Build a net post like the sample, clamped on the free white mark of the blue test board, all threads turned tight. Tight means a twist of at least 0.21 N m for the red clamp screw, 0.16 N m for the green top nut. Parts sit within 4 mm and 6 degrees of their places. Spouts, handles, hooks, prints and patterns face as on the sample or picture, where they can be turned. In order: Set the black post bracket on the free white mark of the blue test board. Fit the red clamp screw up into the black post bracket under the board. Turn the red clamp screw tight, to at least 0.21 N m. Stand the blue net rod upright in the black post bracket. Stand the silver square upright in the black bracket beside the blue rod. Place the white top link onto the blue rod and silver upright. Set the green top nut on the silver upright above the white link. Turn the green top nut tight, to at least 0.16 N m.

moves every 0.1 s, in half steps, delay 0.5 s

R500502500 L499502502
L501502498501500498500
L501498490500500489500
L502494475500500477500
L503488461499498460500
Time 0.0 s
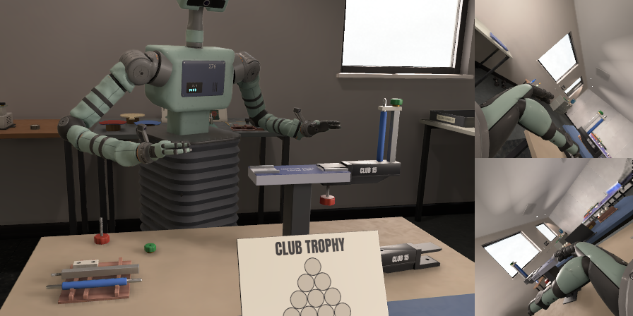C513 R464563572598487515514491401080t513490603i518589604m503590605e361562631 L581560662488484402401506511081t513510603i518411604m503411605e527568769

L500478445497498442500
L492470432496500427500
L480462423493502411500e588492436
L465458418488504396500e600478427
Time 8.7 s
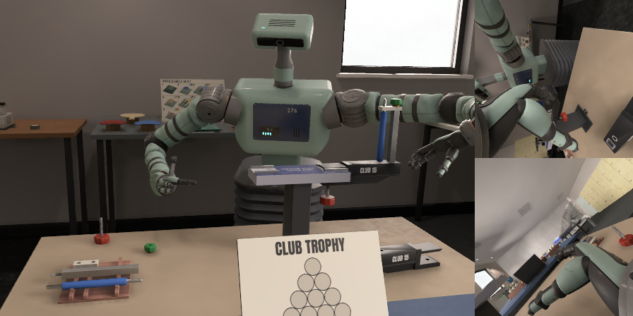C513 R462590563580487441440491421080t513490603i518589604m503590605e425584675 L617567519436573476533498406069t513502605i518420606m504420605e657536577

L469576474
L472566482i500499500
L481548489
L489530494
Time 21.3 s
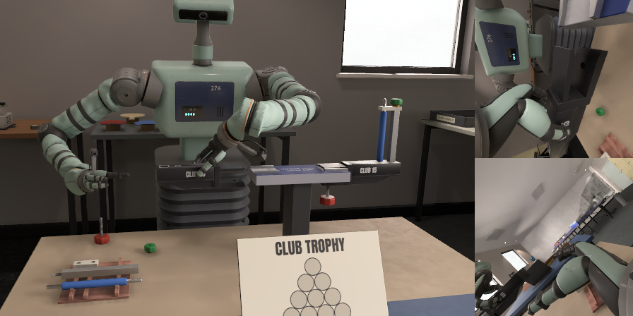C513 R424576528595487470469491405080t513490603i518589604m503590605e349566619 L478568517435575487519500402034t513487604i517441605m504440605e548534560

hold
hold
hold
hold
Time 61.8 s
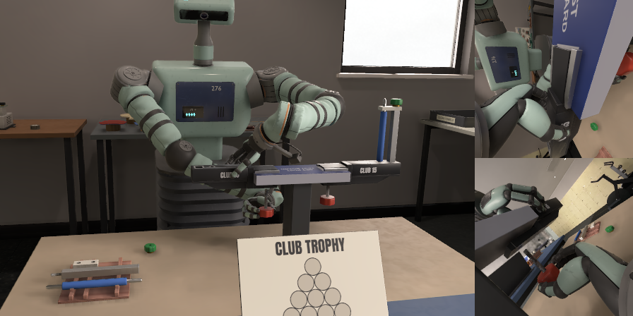C513 R519596525537497407407498463032t513516604i518560606m503560605e460571573 L498569521435575488518500402034t512487605i517441605m503441605e563533565

hold
R497500503
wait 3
R499496502
R499492502502500501500e492502493
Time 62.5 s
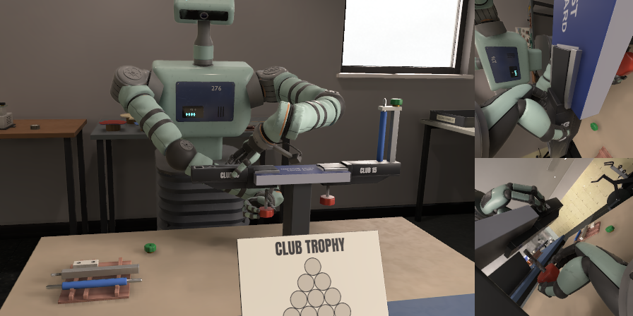C513 R518596525537497407407498463032t513516604i518560606m503560605e460571572 L498569521435575488518500402034t512487605i517441605m503441605e563533565

R499490504e489504494
R499488504502500501500e491502495
R501490503
R499492502
R499490504
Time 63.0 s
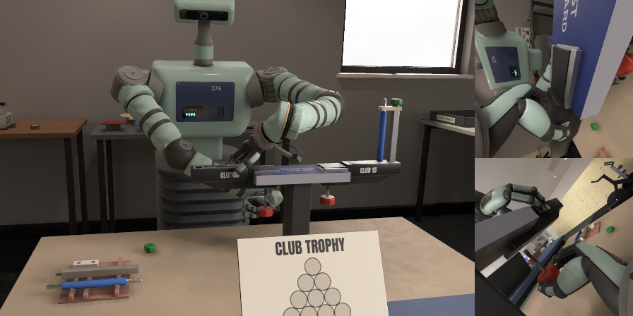C513 R518595525537498407407498463032t513516604i518560606m503560605e459571572 L498569521435575488518500402034t512487605i517441605m503441605e563533565

R499488502
R499492502
R499494504
hold
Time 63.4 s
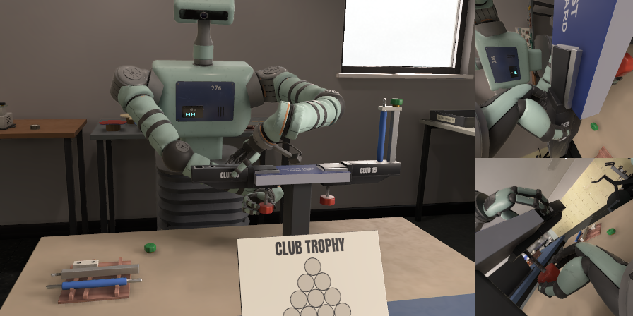C513 R518593525537499407407498463032t513516604i518560606m503560605e458571571 L498569521435575488518500402034t512487605i517441605m503441605e563533565

hold
hold
R499498502498494499500
R499496502498486499500
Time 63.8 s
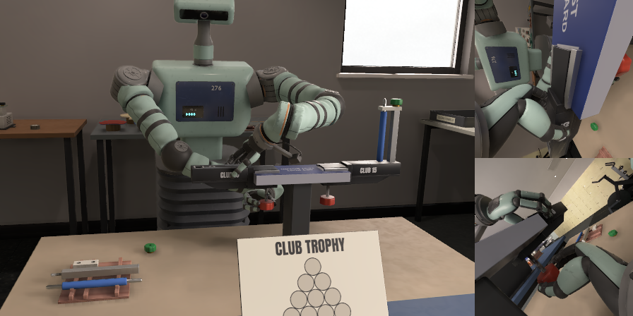C513 R519591525537499407407498463032t512515605i518560606m503560605e457571570 L498569521434575488518500402034t512487605i517441605m503441605e563533565

R496496501500472500500
R494498498500458500500
R492500497498450499500e419502448
R493500495498448499500
R495500496500450500500
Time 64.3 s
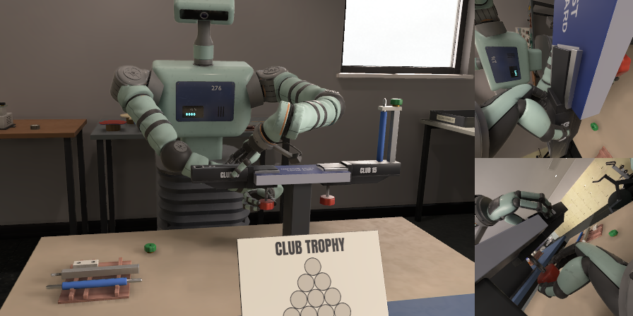C513 R519591525540498408408498460032t513515605i518560606m503560605e455571568 L498569521434575488518500402034t512487605i517441605m503441605e563533565

R495500496500450500500
R495500496498448499500
R496500494498448499500e442450454
R498500495500448500500
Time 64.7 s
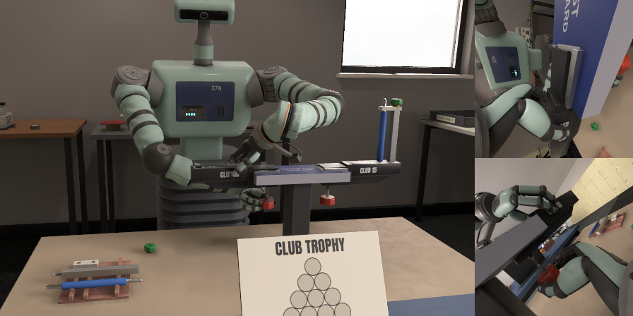C513 R518590525567498425425498433032t513515605i518560606m503560605e439571557 L498569521434575488518500402034t512487605i517441605m503441605e564533565

R498498495500450500500
R498498493500450500500i499486496m502493498
R500500494500448500500e473444474
R500500494500448500500
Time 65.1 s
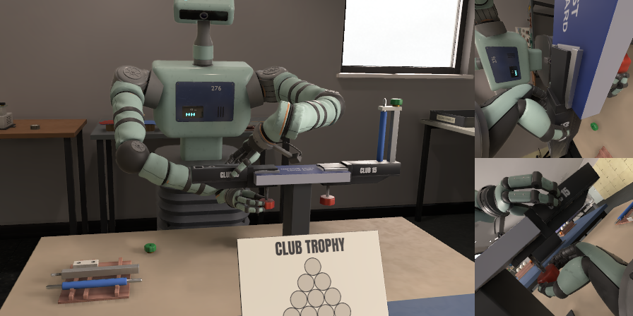C513 R518590524590497456456498410032t513515605i518560606m503560605e425564548 L498569521435575488518500402034t512487605i517441605m503441605e564533565

R500500494499452502500
R501504498499470502500
R500506500
R499506502
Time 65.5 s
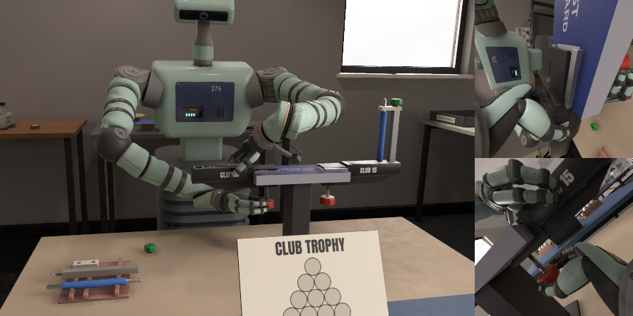C513 R518590524600497493492498400032t512515605i517560606m504560605e418554542 L498569521435575488518500402034t512487605i517441605m503441605e564533565

R501506503
hold
hold
hold
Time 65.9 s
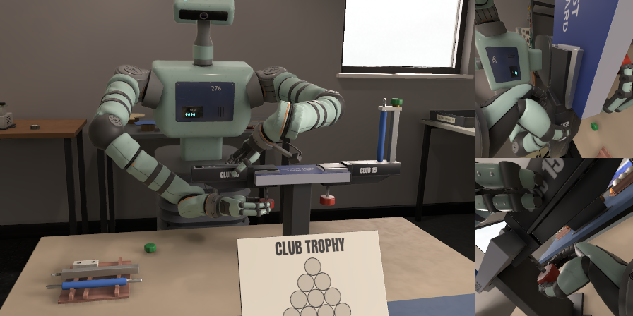C513 R518591523598497520520499402032t513515605i517560605m504560605e416549540 L498569521435575488518500402034t512487605i517441605m503441605e564533565

Rt500511498i499493498m500497499
Rt499500500i500499500m500499500
Rt500499500i500501500m500501500
Rt500499500i500501500m500502500
R501504503t500498500i500502500m500502500
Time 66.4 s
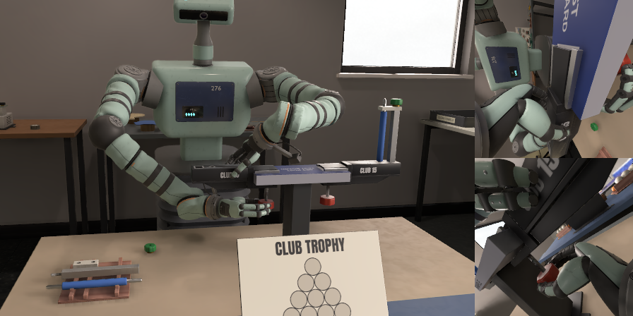C513 R518591523598497520520498402034t514514605i518561606m505560605e416549540 L498569521435575488518500402034t512487605i517441605m503441605e564533565

Rt500497500i500502500m500503500
Rt499493500i500510500m500508500
Rt499496500i500508500m499507500
Rm499505500
hold
R499500504497500497500
R499500504491500488500
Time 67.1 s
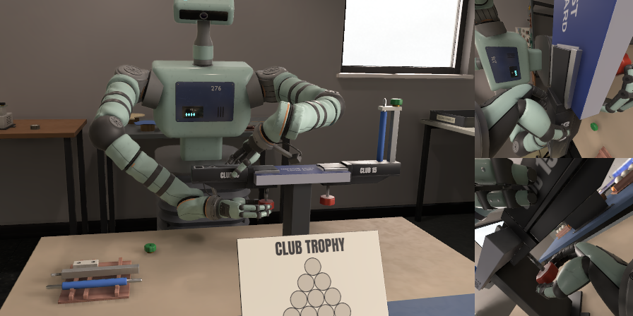C513 R519592523598497520520498402039t514511605i518563606m505564605e416550540 L498569521435575488518500402034t512487605i517441605m503441605e564533565

R501500504487500483500
R501498504487500483500
R501498504490500486500
hold
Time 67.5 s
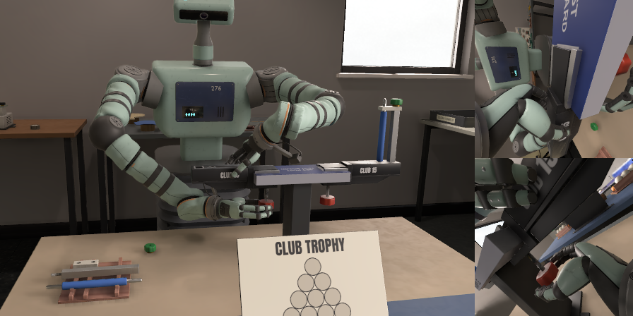C513 R518592523598497520520498402049t513508605i518571606m504570605e416550540 L498569521435575488518500402034t512487605i517441605m503441605e564533565

hold
hold
hold
hold
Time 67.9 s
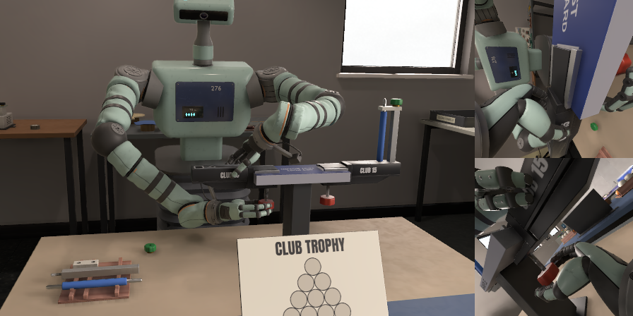C513 R518591524597487521520488403049t513508605i518571606m504570605e418556543 L498569521435575488518500402034t512487605i517441605m503441605e564533565

hold
R501502503
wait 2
R501500503
hold
Rt500502500i500499500m500499500
R501500503500502500500t500507499i500496499m500497499
R502500507499522497500t500502500i500499500m500499500e501516509
R502500513499558497500t500499500
R503500516498582499500e516584552
R503500516499590502500e548592570
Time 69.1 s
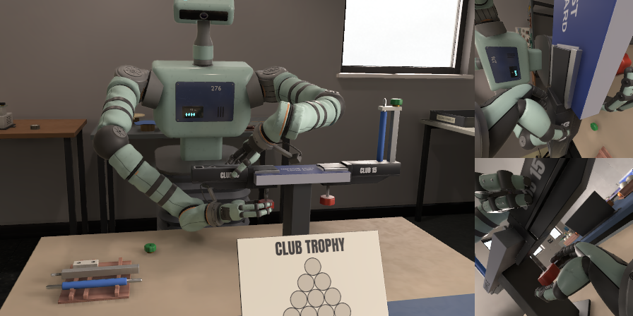C513 R518591524597486521519486403049t513508605i518571606m504570605e418556543 L498569521435575488518500402034t512487605i517441605m503441605e564533565

R505502515500594500500e578588587
R508504513501594498500e605572599
R511504512503594499500t500505500i500496500m500495500e634536596
R511504512502590501500e654486582
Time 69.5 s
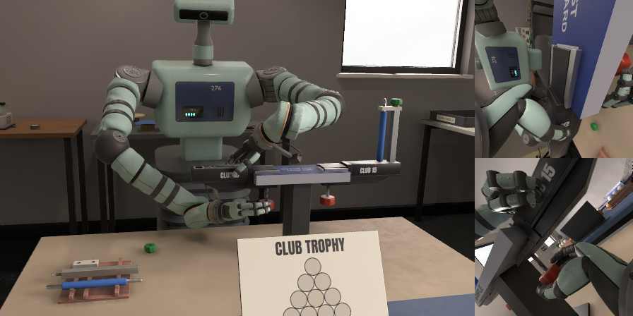C513 R519590524599485493491485401046t513510605i518569606m504569605e419567549 L498569520435575488518500402034t512487605i517441605m503441605e564533565

R508502513500560500500t500505500i500495500m500495500e615470553 Lt501465489m501512495
R503500510501526498500t500504500i500495500m500495500
Rt500504500i500499500m499500500
R499500502500500500500t500504500
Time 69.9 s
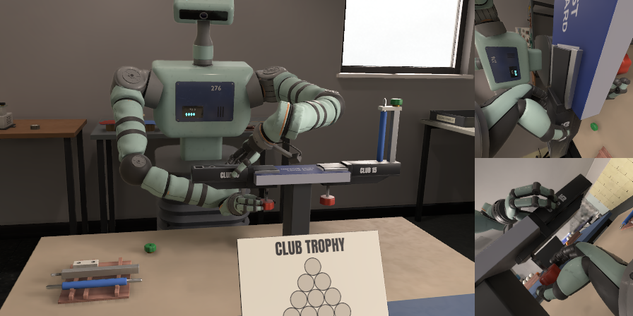C513 R519591524571485432430486430047t513510605i518569606m504569605e441582569 L498569521435575488518500402034t512487605i517441605m503441605e564533565

Rt500503499i500497499m500498499
Rt500507499i499492499m500495499
R499500504t501512497i499489498m500493498
R499500504500496500500t501513497e494496487
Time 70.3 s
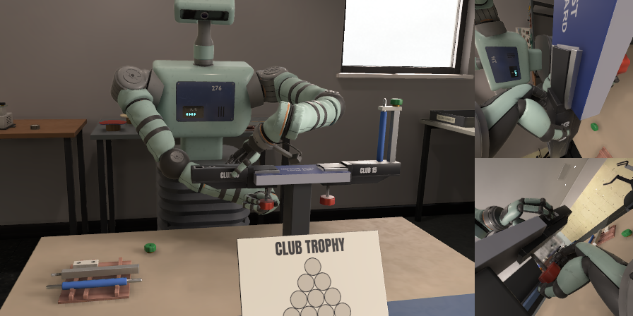C513 R519591525542486410410486460037t513515605i518565606m504563606e455578577 L498569521434575488518500402034t512487605i517441605m503441605e563533565

R496498501498474499500i500489498e453500454
R491498495498436499500
R488500492500408500500e367464383
R488500492500398500500e380428384
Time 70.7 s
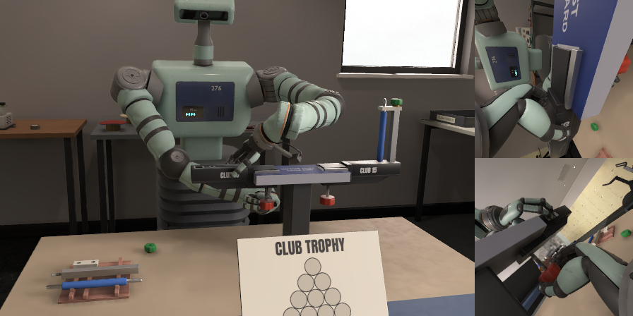C513 R519591525543486411410486459034t513517604i517564605m503563605e455578577 L498569521435575488518500402034t512487605i517441605m503441605e563533565

R491500490498398499500e405404401
R493502489500398500500e437396421
R496502488499398502500e468398440
R499502485499400502500e506414460
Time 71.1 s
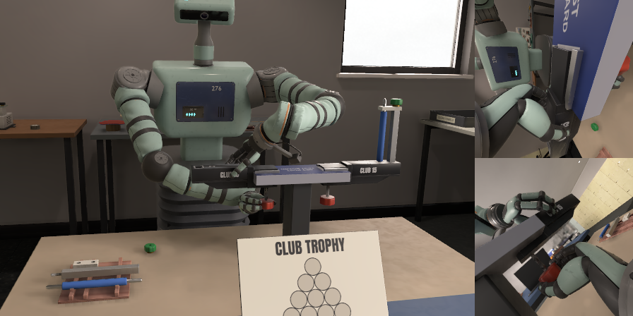C513 R519590525575485436434486426034t513516604i518564605m503562605e437576560 L498569521434575488518500402034t512487605i517441605m503441605e563533565

R502502484499404504500e541438480
R505500487499412504500e561476500
R506500489499422504500t500510498i500493499m500496499e565520521
R504500495499452504500t500503500i500498500m500499500e540528520
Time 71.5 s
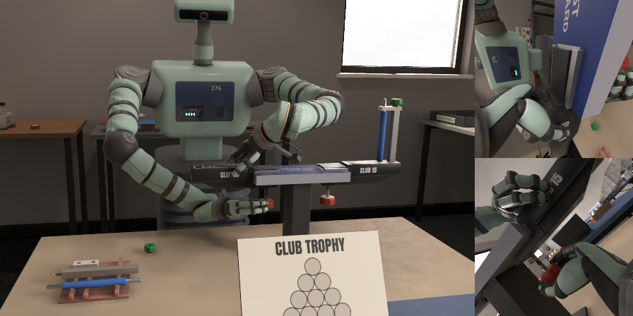C513 R519591525598484507504486401034t513516604i518563605m503562605e423556543 L498569521435575488518500402034t512487605i517441605m503441605e564533565

R497500501499490502500t500499500i500501500m500501500
R494502506500534500500t500498500i500501500m500501500e443496486
R492500510498566499500t500498500i500501500m500501500e405506486
R493496514498582499500t500497500i500502500m500502500e406538507
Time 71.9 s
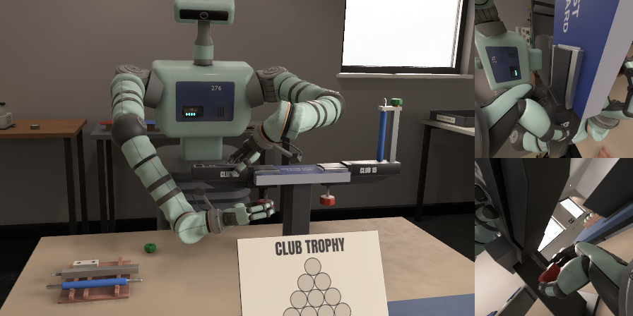C513 R519591523574485566564486425034t513516604i518564605m503562605e434551543 L498569521434575488518500402034t511487605i517441605m503441605e564533565

R498496518500590500500t500495500i500504500m500505500e431574533
R500498519500594500500i500504500e470596555 Lt503465489
R502502518498596499500i500503500e516606574
R505502517498598499500i500501500e560604589
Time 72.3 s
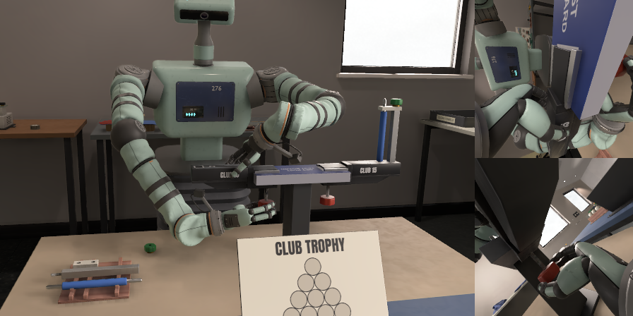C513 R518591523585485551549486414038t513515604i518566605m503564605e423553542 L498569521435575488518500402034t511487605i517441605m503440605e564533565

R507502515500598500500t500501500m501499500e598586596
R510502514501598498500t500506500i500495500m501495500e630556601
R512502513501600498500e661510586
R510504514500574500500m500495500e633478551
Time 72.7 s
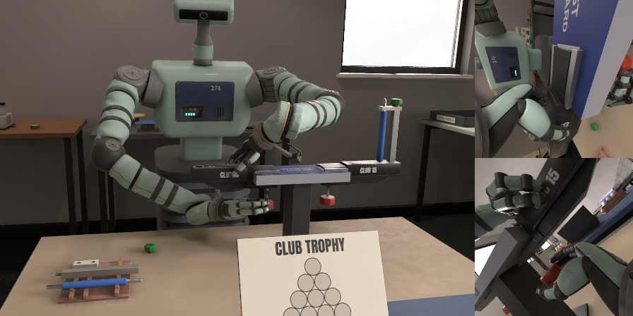C513 R518590525598485484482486403046t513510604i518570606m503569605e416572553 L498569521435575488518500402034t512487605i517441605m503440605e564533565

R507500511500532500500t500504500i500495500m500495500e565476514
Ri500495500m500495500e519484494
R499500502501500498500t500499500i500499500m500499500
R498500499499474497500t500504499i500497499m500498499
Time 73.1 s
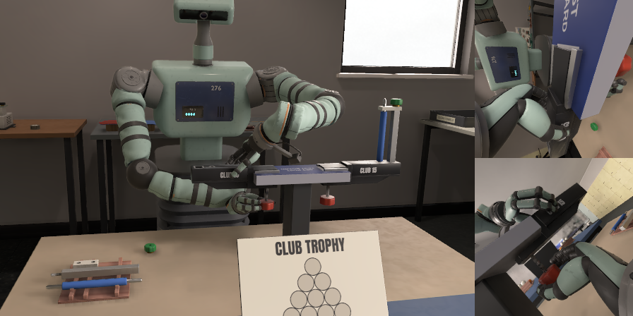C513 R519591525561486422421486440040t513514604i518567606m504565605e441584573 L498569521435575488518500402034t512487605i517441605m503440605e563533565

R493498495498434499500t500510499i500494499m500497499
R490498492497410501500t501513497i499491498m500495498
R493500491498402499500t501512498e389424389
R495502490500402500500t501513498i500490499m500494499e417398399
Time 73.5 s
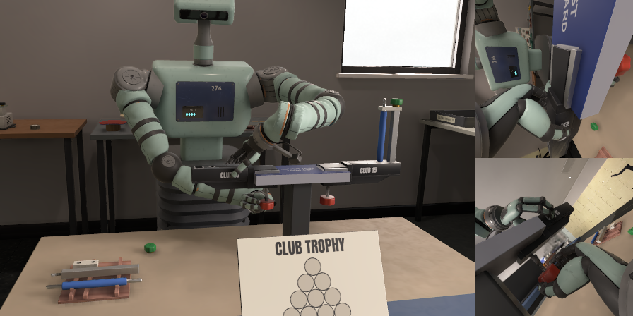C513 R519591525550486415414486452035t513515604i518564606m504562606e449581575 L498569521435575488518500402034t512487605i517441605m503441605e563533565

R498502489499402502500e444392419
R500500489499402502500e479398440
R503502486499404502500t500513497e519412458
R505504485501408503500e554438479
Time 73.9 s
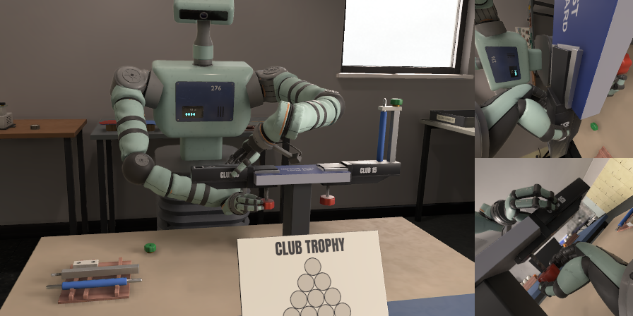C513 R519590525589485458456486412033t513517604i517564605m503562605e426574555 L497569521435575488518500402034t512487605i517441605m503441605e564533565

R508502488501414503500
R508500494501428503500
R504500501501460504500
Re509510505
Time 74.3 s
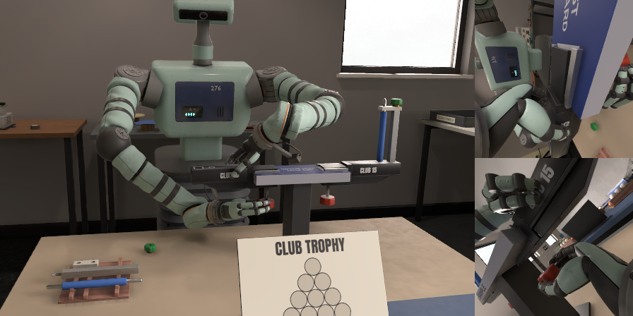C513 R518590524595484528526485405032t514517605i518563606m503561605e421553542 L497569521435575488518500402034t512487605i517441605m503441605e564533566

R501500504
R501500503500500500500
R501502503
hold
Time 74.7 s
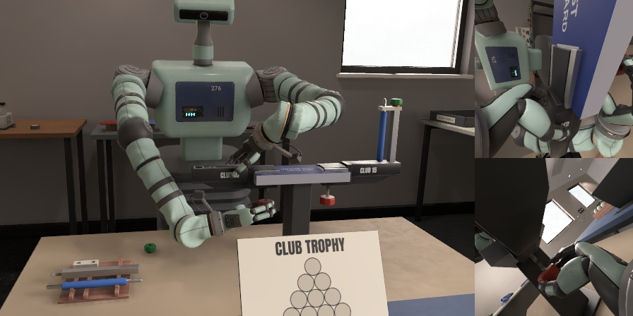C513 R519591523569486571569486429032t514517604i518563606m503561605e435552544 L498569521435575488518500402034t512487605i517441605m503441605e564533565

Rt499509498i499494499m500497499
R501500504t500502500i500499500m500499500
R499500504501512498500t500499500i500501500m500501500
R497502508501544498500t500498500i500502500m500501500
